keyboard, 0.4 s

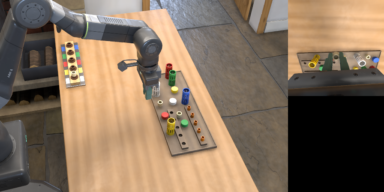R 16 913 922, 0 100 0, -28 0 96, 18. Base. Camera 1040, 0 71 71, 100 0 0

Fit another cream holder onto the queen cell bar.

> a76 f8 w62 x18
